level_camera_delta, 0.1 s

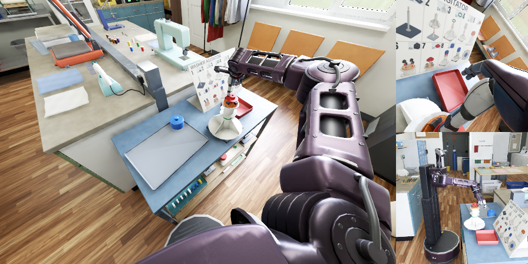R 164 387 585, 0 100 -1, 32 1 95, 81, tips 13 -15 102, 20 89 104, 6 90 105, -8 34 55, -18 33 50. Base. Head -22 51. Camera 1421, 0 78 62, 100 0 0

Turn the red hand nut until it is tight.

R526503498501492499500t501509503i500500500m500500500r500500500l500500499 B500500500
